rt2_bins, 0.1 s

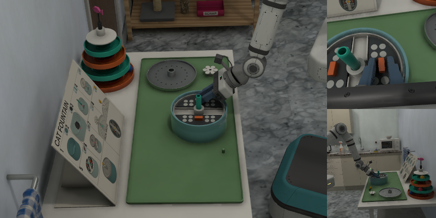R 464 466 83, 74 28 -62, 35 -94 0, 21. Camera -81 1809 1241, 35 -69 -64, -91 -42 -5

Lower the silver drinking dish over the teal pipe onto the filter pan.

0 128 128 128 128 128 128 206
